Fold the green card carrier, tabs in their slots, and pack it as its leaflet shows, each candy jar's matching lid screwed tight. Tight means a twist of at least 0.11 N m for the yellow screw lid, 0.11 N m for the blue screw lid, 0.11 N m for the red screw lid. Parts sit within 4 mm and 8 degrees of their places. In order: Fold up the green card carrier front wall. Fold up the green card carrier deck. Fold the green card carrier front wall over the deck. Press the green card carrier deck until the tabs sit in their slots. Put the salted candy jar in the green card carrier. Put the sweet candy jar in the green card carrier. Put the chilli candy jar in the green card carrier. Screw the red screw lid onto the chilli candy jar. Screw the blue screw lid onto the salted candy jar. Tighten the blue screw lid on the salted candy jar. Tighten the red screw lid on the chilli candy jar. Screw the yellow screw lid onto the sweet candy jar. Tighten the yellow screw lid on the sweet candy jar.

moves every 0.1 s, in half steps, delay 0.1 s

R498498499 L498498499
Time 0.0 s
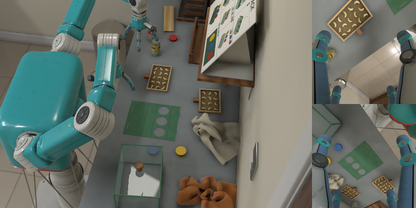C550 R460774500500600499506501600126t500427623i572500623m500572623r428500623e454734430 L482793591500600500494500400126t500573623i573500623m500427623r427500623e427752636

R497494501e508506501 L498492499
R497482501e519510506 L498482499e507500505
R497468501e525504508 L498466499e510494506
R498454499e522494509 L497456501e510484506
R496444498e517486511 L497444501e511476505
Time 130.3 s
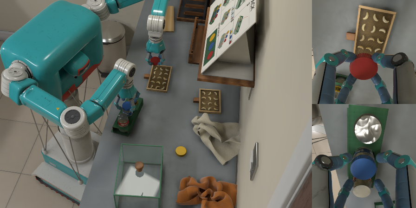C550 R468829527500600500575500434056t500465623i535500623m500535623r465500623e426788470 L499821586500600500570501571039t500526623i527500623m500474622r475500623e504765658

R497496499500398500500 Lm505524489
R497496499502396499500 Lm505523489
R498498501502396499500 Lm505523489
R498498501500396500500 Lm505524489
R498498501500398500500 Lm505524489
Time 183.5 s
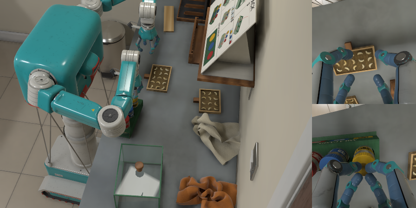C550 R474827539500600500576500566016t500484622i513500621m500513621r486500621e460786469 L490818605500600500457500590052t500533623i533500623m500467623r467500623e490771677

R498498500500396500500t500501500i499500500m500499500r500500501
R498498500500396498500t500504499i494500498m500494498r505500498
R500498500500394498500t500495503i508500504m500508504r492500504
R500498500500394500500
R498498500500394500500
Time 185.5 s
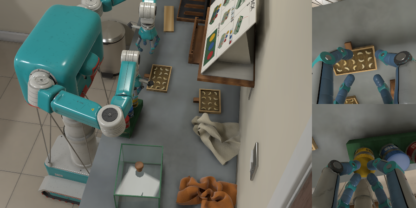C550 R474828539501600500407500462020t500483623i516500623m500516623r484500623e460785468 L490818605500600500457500590052t500533623i533500623m500467623r467500623e490771677

R498510500500506500500
R498508500500542502500
R498508500500582502500i501500500
R498508500500602502500i501500501
R498508500500606502500m500501501e498498500
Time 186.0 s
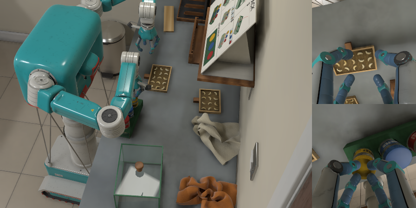C550 R474829539501600500400501501020t500483623i516500623m500516623r484500623e460786468 L490818605500600500457500590052t500533623i533500623m500467623r467500623e490771677

R498508500500606502500i501500501
R498508500500606500500
R498508500498606500500
R500510502499608502500
R500510502500608502500t500499501
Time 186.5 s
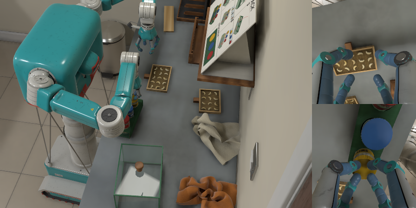C550 R474829539500600500453500588019t500484623i516500623m500516623r484500623e460785468 L490818605500600500457500590052t500533623i533500623m500467623r467500623e490771677

R500510500500606500500i502500501
R500510500500606500500m500502501
R500510500500606500500e499500496
R500510500500606500500
R500510500500608500500
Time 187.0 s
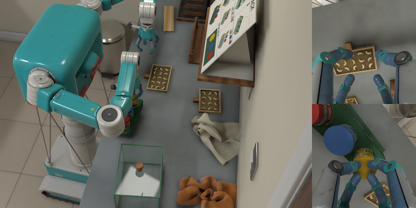C550 R473829539500600500537500593019t500484623i517500623m500516623r484500623e460784468 L490818605500600500457500590052t500533623i533500623m500467623r467500623e490771677

R502510500500606502500
R502510500500606502500
R501510498500606500500t500498501
R501510498500606500500i502500502r499500501
R501510498500608500500
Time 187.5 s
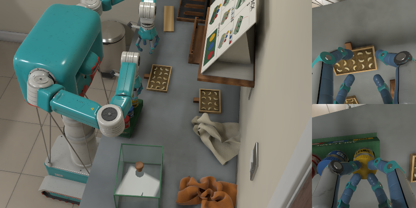C550 R473829539500600500599500513019t500484623i517500623m500516623r484500623e460784468 L490818605500600500457500590052t500533623i533500623m500467623r467500623e490771677

R501510498498608500500
R500512498498608500500m500503501
R499512496498600500500r498500501e500500498
R499512496500562500500
R499512496499524502500
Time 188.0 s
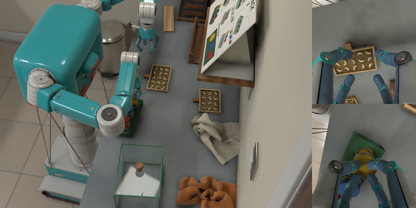C550 R474830539501600500577500436020t500484623i516500623m500517623r484500623e459783468 L490818605500600500457500590052t500533623i533500623m500467623r467500623e490771677

hold
R500512498498502500500t500498501r497500501
hold
Rt500497502m500502502
R499508496t500493501i508500501m500507501r492500501
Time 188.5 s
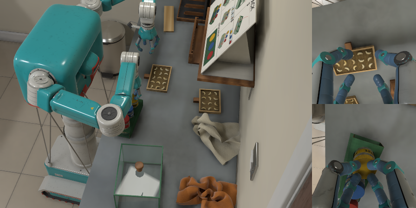C550 R474830539501600500574500433020t500484623i516500623m500517623r484500623e460783468 L490818605500600500457500590052t500533623i533500623m500467623r467500623e490771677

R501498498t500482501i518500501m500517501r482500501
R501488498t500474500i527500500m500526500r474500500
R500486500500502500500t500477499i526500498m500525499
R500490500500504500500t500494499i509500499m500509499r493500499
Rt500504500i498500500m500498500r502500500
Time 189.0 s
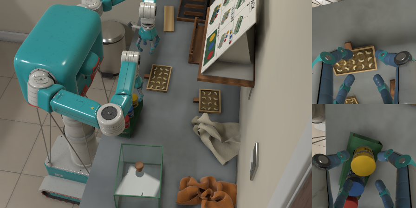C550 R474828539500600500573500432070t500458623i542500623m500541623r460500623e460782468 L490818605500600500457500590052t500533623i533500623m500467623r467500623e490771677

R498498500m500494500
Rt500504500i495500500r503500500
hold
hold
R498500500
R498506500
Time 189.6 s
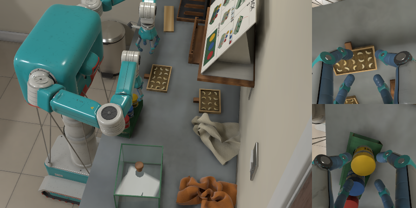C550 R474828539500600500573500431058t500465623i535500623m500536623r464500623e460782468 L490818605500600500457500590052t500533623i533500623m500467623r467500623e490771677

R498514500
R498518500
R498518500
R498510500
hold
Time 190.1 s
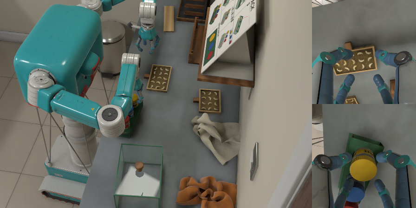C550 R474832539500600500573500431058t500465623i535500623m500536623r464500623e460785468 L490818605500600500457500590052t500533623i533500623m500467623r467500623e490771677

hold
R500500502t500504500i496500500m500496500r504500500
Rt500505500i495500500m500495500r505500500
Rt500505500i495500500m500495500r505500500
Rt500505500i495500500m500495500r505500500
R498498500t500505500i495500500m500495500r505500500
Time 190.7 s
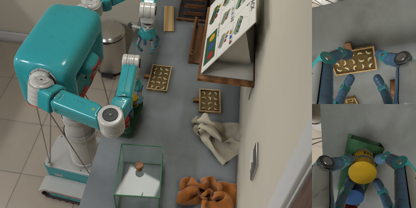C550 R474833539500600500573500431047t500470623i530500623m500530623r470500623e460785468 L490818605500600500457500590052t500533623i533500623m500467623r467500623e490771677

Rt500505500i495500500m500495500r505500500
Rt500499500i495500500m500495500r501500500
Ri500500501m500495500
Rt500512496i486500495m500486495r515500495
Rt500524489i472500485m500474486r530500485
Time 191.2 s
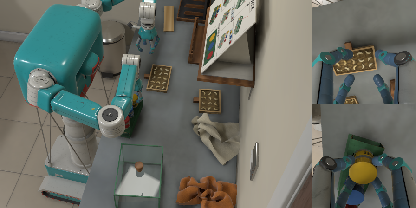C550 R474833539500600500573500431042t500471623i527500624m500526623r471500623e460785468 L490818605500600500457500590052t500533623i533500623m500467623r467500623e490771677

R498500500t500530483i463500475m500465476r539500476
R498508500t500527486i467500480m500468481r535500480
R498516500500506500500t500522490i472500485m500474486r529500485
R498518499500532500500t500524488i469499482m500470483r532499482
R498518499500558502500t500527486i466500479m500466479r536500479
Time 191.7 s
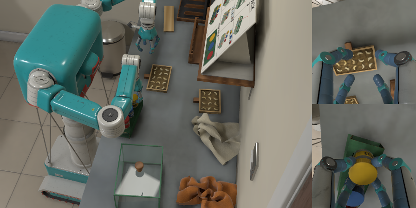C550 R474833539501600500566500425037t500474623i525500622m500524622r473500622e460786468 L490818605500600500457500590052t500533623i533500623m500467623r467500623e490771677

R498518499500572502500t500528484i464500477m500465477r537500477
R498516499498572500500t500528485m500466478
R500516498498548500500
hold
R499516496
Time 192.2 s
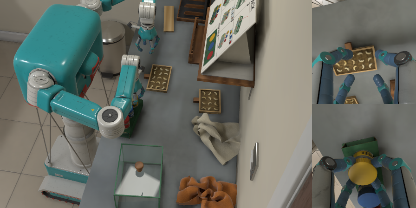C550 R474834539501600501526500403037t500473623i525500622m500523621r474500622e459787468 L490818605500600500457500590052t500533623i533500623m500467623r467500623e490771677

hold
Rt500522490i472500485m500473486r529500485
R500506498t500508498i489500497m500490497r511500497
R500498498t500499500i501500500m500501500r499500500
R500498498t500498500i502500500m500502500r498500500
R498498499t500497500i502500500m500503500r498500500
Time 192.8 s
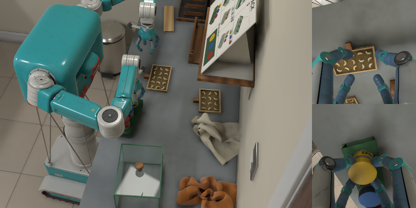C550 R474833539500600500526500403041t500471623i527500623m500525622r472500623e460786468 L490818605500600500457500590052t500533623i533500623m500467623r467500623e490771677

Rt500497500i503500500m500503500r497500500
R498494499t500495500i507500500m500507500r496500500
R498478500m500506501r496500500
R500460500t500499500m500505501
R500450500
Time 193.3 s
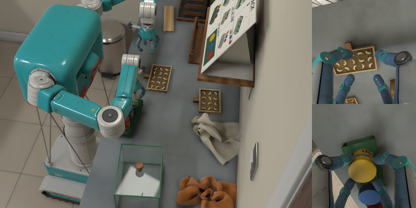C550 R474829539500600500525500403054t500465623i534500623m500532623r467500623e460784468 L490818605500600500457500590052t500533623i533500623m500467623r467500623e490771677

R502446500
R507438496m500501500
R513432493e494442499
R514426490e489426497
R514426490e484426496
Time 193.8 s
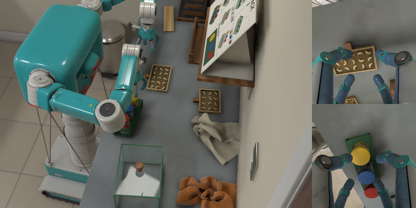C550 R476815537500600500525500403054t500466623i534500623m500534623r466500623e458770468 L490818605500600500457500590052t500533623i533500623m500467623r467500623e490771677

R513440493e485440499
R511454493e490460500
R503476497
R500492500
hold
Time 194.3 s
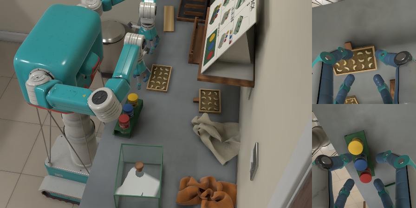C550 R479803536500600500525500403054t500466623i534500623m500534623r466500623e456762468 L490818605500600500457500590052t500533623i533500623m500467623r467500623e490771677

hold
hold
hold
hold
hold
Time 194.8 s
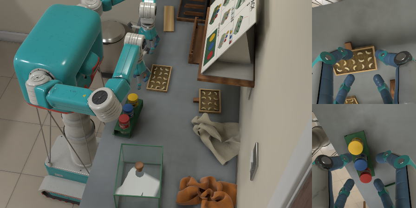C550 R479803536500600500525500403054t500466623i534500623m500534623r466500623e456762468 L490818605500600500457500590052t500533623i533500623m500467623r467500623e490771677

hold
hold
hold
hold
hold
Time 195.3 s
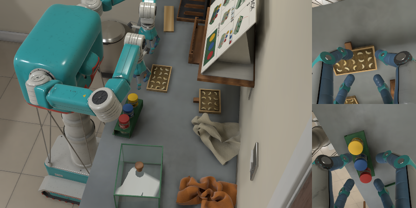C550 R479803536500600500525500403054t500466623i534500623m500534623r466500623e456762468 L490818605500600500457500590052t500533623i533500623m500467623r467500623e490771677

done
